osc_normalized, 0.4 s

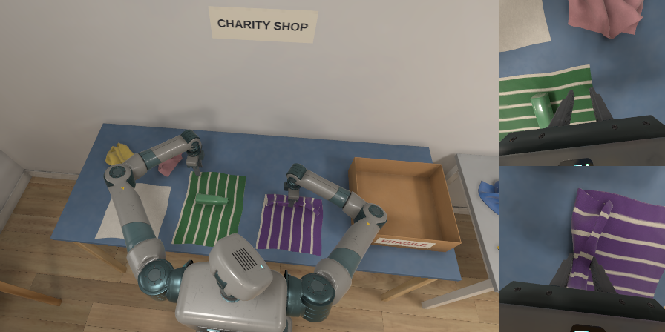R 582 -188 857, 0 0 -100, -100 0 0, 41. L 685 289 903, 0 0 -100, 100 0 0, 39. Base. Camera -100 -79 2245, 53 7 -85, 11 -99 -2

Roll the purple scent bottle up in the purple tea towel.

[0.004, 0.001, 0.012, 0.002, -0.081, 0.013, 0.43, 0.000, 0.000, 0.000, 0.000, 0.000, 0.000, 0.39, 0.000, 0.000, 0.000]
